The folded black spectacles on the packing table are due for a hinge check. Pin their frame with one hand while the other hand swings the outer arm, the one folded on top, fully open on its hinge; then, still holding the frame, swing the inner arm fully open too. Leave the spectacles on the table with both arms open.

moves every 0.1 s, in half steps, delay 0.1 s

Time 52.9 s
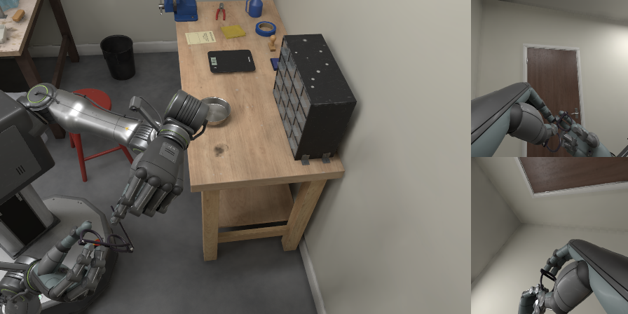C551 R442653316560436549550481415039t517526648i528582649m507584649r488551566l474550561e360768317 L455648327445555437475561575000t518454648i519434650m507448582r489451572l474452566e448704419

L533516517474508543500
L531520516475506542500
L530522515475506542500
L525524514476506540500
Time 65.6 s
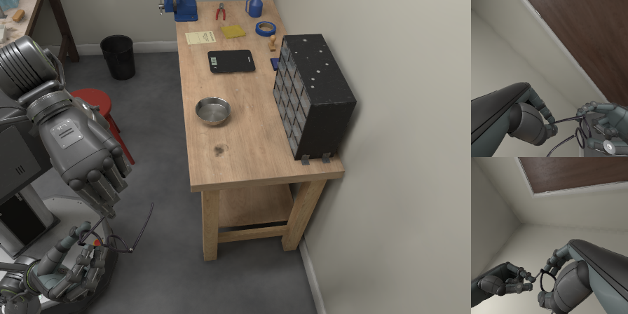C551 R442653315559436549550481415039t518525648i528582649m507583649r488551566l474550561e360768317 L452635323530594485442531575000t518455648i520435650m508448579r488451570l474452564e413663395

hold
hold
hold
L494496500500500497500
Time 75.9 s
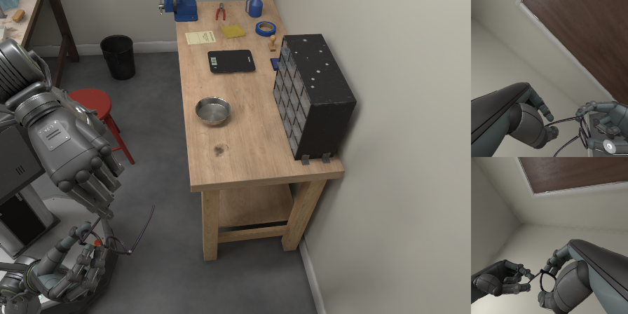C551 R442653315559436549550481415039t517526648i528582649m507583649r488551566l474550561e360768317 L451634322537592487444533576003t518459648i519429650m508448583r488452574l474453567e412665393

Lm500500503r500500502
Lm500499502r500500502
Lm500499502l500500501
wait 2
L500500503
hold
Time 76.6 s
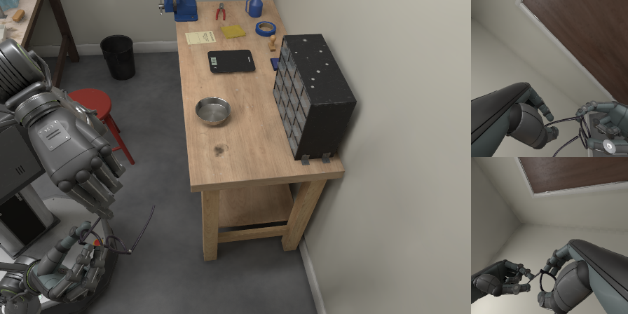C551 R442653315559436549550481415039t518525648i528582649m507583649r488551566l474550561e360768317 L451634322537592487444533576004t518460648i519429650m508448588r488452578l475454571e412665393

hold
Lt500498500i500502500
Lt500494500i501506500
hold
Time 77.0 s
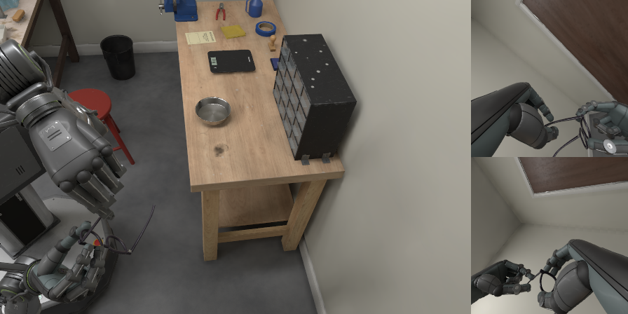C551 R442653315559436549550481415039t518525648i528582649m507583649r488551566l474550561e360768317 L452635322537592487444533576002t518459648i519429650m508448588r488452578l475454571e412665393

Lt500495500i501506500
Lt500495500i501506500
Lt500497499i500504499
Lt500494497i500506497m500500496r500500497l501499497
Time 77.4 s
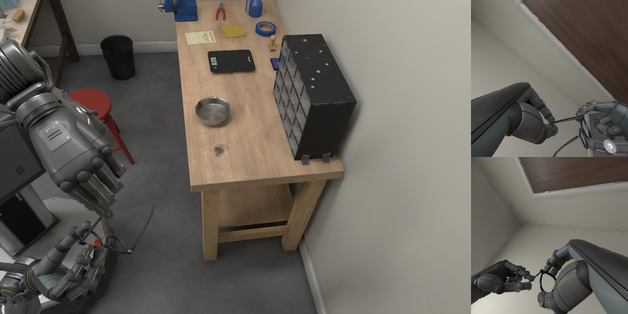C551 R442653315559436549550481415039t518525648i528582649m507583649r488551566l474550561e360768317 L452635322537592487444533576000t518454649i520434651m508448588r488452578l475454571e412665393

hold
Lt500491498i501508498r500500496
Lm500500496r500500497l500500497
Li501509498r500500497
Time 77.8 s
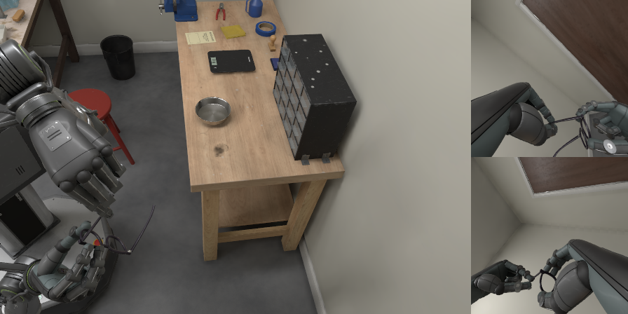C551 R442653315559436549550481415039t518525648i528582649m507583649r488551566l474550561e360768317 L452635322537592487444533576000t518454648i519434650m508448584r488452575l475453568e412665393

Lm500500496r500500497l500500497
hold
Lt501494498i501507498r500499499l500499499
Lt500498499i500502499m500500501l500500501
Lt500501500i500499500r500500501
hold
Lt500501500i500499500
Lt500501500i500499500
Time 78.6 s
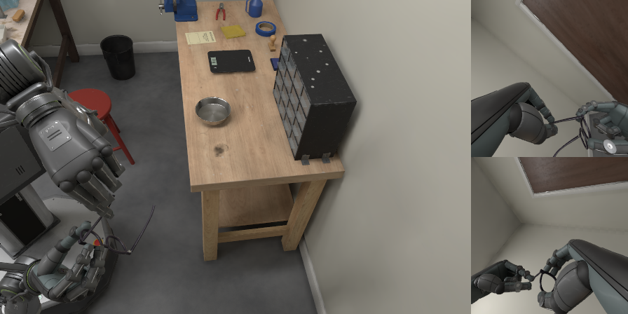C551 R442653315559436549550481415039t518525648i528582649m507583649r488551566l474550561e360768317 L452635322537592487444533576000t518455649i519433650m508448581r488452573l474453566e412665393

Lt500503500i500497500
Lt500506499i499494499m500500502r500500502l500500502
Lt500504499i499495499m500501504
Li499497499m500501504r500500502
Lm500501504r500500502l501500502
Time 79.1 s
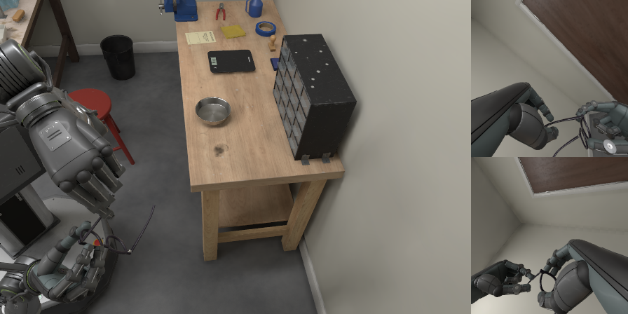C551 R442653315559436549550481415039t518525648i528582649m507583649r488551566l474550561e360768317 L452635322537592487444533576004t518460648i518428649m508448584r488452574l474453567e412665393

Li500501500m500500503r500500502
Lr500500502l500500502
Lr500500503l500500502
hold
Lm500500501
hold
hold
L497500503
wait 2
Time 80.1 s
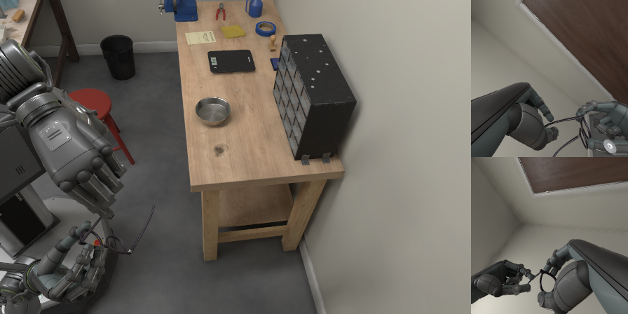C551 R442653315559436549550481415039t518525648i528582649m507583649r488551566l474550561e360768317 L452635323537592487444533576003t518460648i519429649m508449588r489452579l474453571e413665393

hold
Lt500499500i500502500
Lt500496500i500505500
hold
Lt500496500i501505500
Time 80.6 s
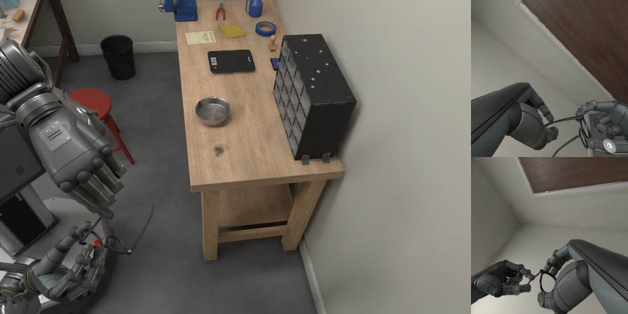C551 R442653315559436549550481415039t518525648i528582649m507583649r488551566l474550561e360768317 L452635323537592487444533576002t518459648i519431649m508449588r489452579l474453571e413665393

Lt500496500i501506500
Lt500496500i500501500
Lt501500500i500502499
Lt501497499i501506498m500500499r500500499l501500499
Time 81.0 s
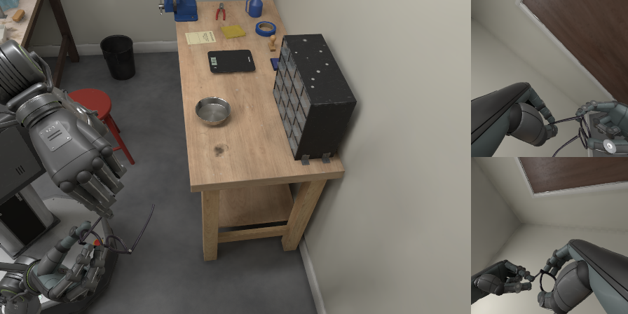C551 R442653315559436549550481415039t518525648i528582649m507583649r488551566l474550561e360768317 L452635323537592487444533576000t518455648i519434650m508449588r489452579l474453571e413665393

Lt500496498i501508497m500500496r500500496l501500497
Lt500495498
Rt502511498m500494498 Li501507498m500500496r500500496l500500497
Li501506499m500500496r500500497l500500497
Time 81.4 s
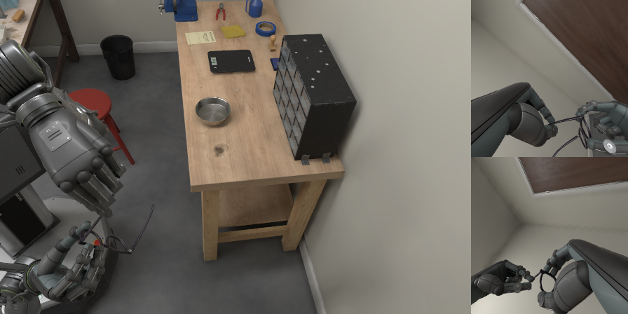C551 R442653315559436549550481415039t518525648i528581649m507583649r488551566l474550561e360768317 L452635322537592487444533576000t518455648i519436649m508449585r489452576l475453568e413665393

Lt500495499m500500496r500500497
Lm500500497r499499497l500499498
Lm500499497l500499498
hold
hold
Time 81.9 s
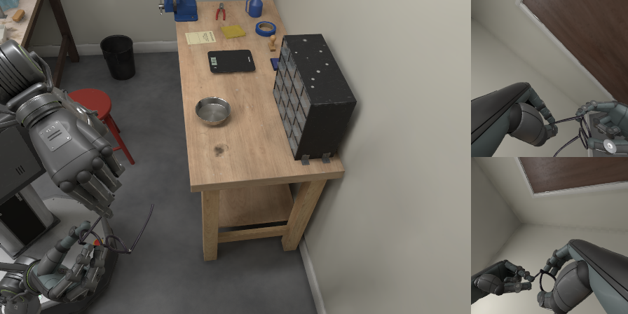C551 R442653315559436549550481415039t518525648i528582649m508583649r488551566l474550561e360768317 L452635322537592487444533576000t518455648i519436650m508448580r488451571l474452564e413665393

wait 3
Rt500509498i499497499m500496498
Rt500503500i500499500m500498500
Rt500499500i500501500m500501500
hold
Ri500501500m500501500
Rt500499500i500501500m500501500
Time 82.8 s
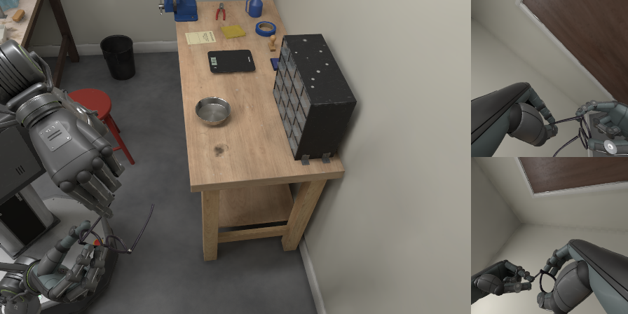C551 R442653315559436549550481415042t518523648i528583649m508584649r488551566l474550561e360768317 L452635323537592487444533576000t518455648i519436650m508447579r488451571l474452564e413665393

Rt500498500i500503500m500503500
Rt500494500i500508500m500507500r500499502l500499502
Rt500492500i500511500m500510500r500496504l501497504
Rt500494500r500499506l500499505
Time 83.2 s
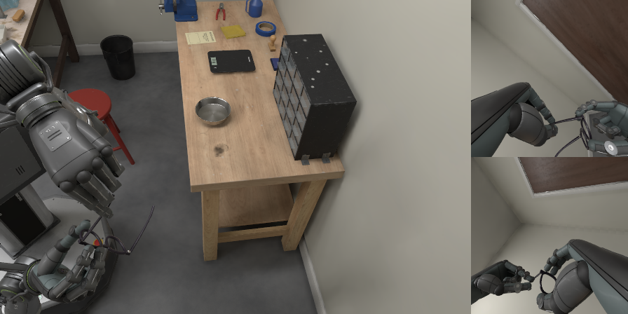C551 R442653315559436549550481415048t518521648i528586649m508587649r488551567l474549561e360768317 L452635323537592487444533576000t518455648i519436650m508447579r488451571l474452564e413665393

Rt500497500r500499504l500499503
Rr500502505l501498504
Rr500501504l501498504
hold
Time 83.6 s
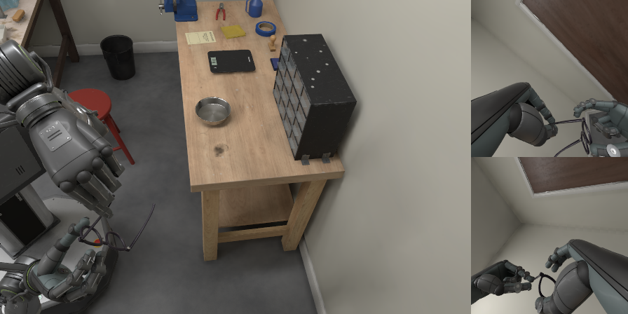C551 R442653315559436549550481415062t518515648i528594649m508595649r488549573l474547566e360768317 L452635323537592487444533576000t518455648i519436650m508447579r488451571l474452564e413665393

Rr500500502l501500502
Rl501501502
Rr500499501
Rr500499501
hold
Rr500499501 L500498503
R493502499r500499501 L512494510500496500500
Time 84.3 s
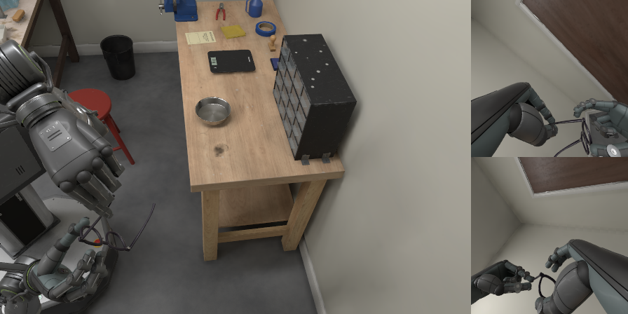C551 R442653315559436549550481415062t518515648i528594649m508595649r488549577l475547571e360768317 L452635323537592487444533576000t518455648i519436650m508447579r488451571l474452564e413665393

R487510494 L527492521502490501500
R479518487t500501500 L549494534503482503500
R474524481t500502500 L570502547506476502500
R469528478 L591512560507472504500
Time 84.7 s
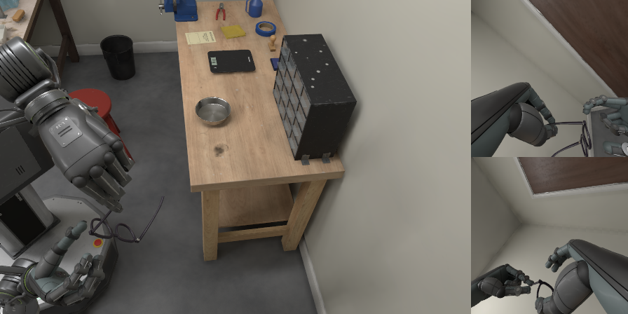C551 R440655314560436549549481415062t518515648i528594649m508595649r488548578l475547571e359770316 L457634326537593490440532573000t518455648i519436650m508447579r488451571l474452564e413663394

R468532476 L602522569507470504500
R469530478 L608532574507468504500
R472526481 L608538580507468501500
R478518486 L607544581507470501500
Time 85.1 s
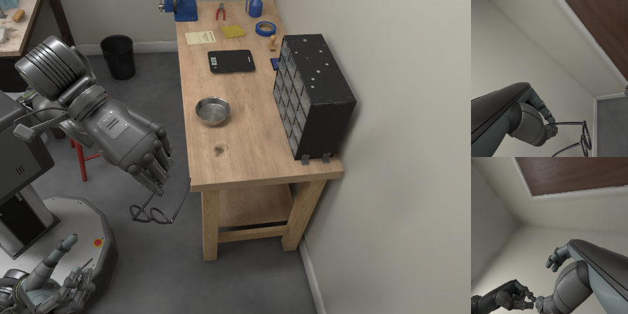C551 R436660310560436549550481415061t518516648i528594649m508595649r488548578l475547571e354775313 L473638336535594500427527563000t518455648i519436650m508447579r488451571l474452564e417662398

R484512491 L606548583507472501500
R490506497 L603552586509472502500
L600554586509472502500
L598556589506472502500
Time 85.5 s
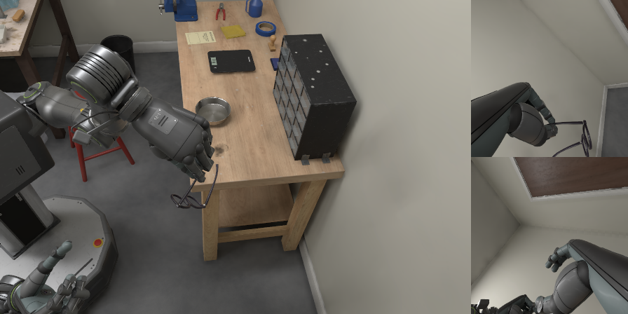C551 R434662308559436549550481415061t518516648i528594649m508595649r488548578l475547571e351777312 L490646350533594509418524552000t518455648i519436650m508447579r488451571l474452564e424667403

L595558589506472502500
L594560591506474502500
L589562592507474501500
L588564594507476501500
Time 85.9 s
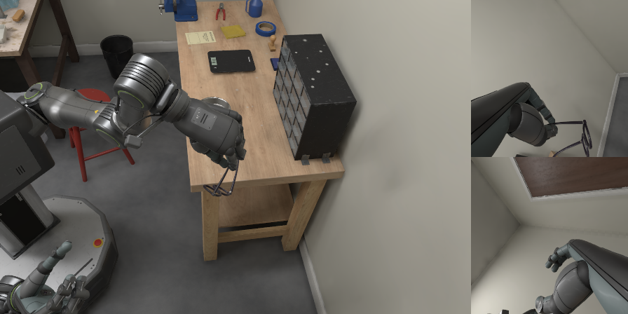C551 R433663308559436549550481415061t518516648i528594649m508595649r488548578l475547571e351777311 L505655364530594516411521540000t518455648i519436650m508447579r488451571l474452564e432673408

L584566596507476501500
L581568599507476501500
L579570599507476501500
L574570601506476502500
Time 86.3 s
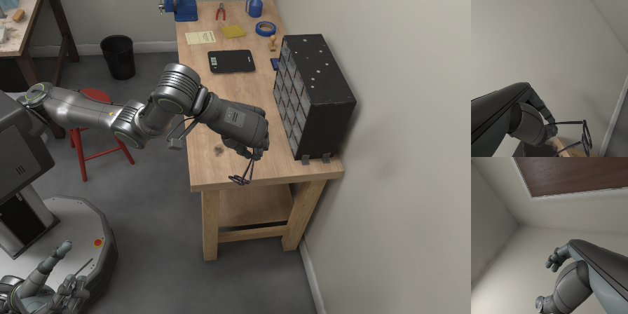C551 R434663308560436549550481415061t518516648i528594649m508595649r488548578l475547571e351777311 L519666379526594524406519529000t518455648i519436650m508447579r488451571l474452564e440681415

L570572602506476502500
L566572604506478502500
L562574606507478501500
R497498500 L559576606507478501500
